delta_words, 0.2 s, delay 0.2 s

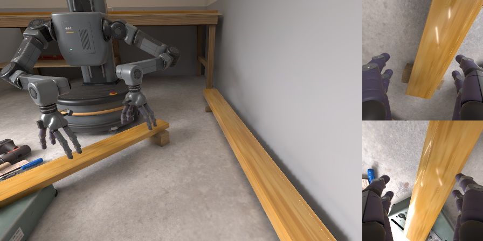R -540 475 753, 0 100 1, 90 1 -44, 151, tips 22 -87 176, 22 87 176, -22 87 176, -22 -87 176. L -234 457 970, 1 100 1, -90 1 44, 151, tips 22 88 176, 22 -88 176, -22 -88 176, -22 88 176. Camera 635, -1 42 91, 100 1 0

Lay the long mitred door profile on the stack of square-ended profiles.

R left 11 down 3 near 53 tipnear 1 cw 11 L left 73 down 12 near 40 cw 12 tipleft 1
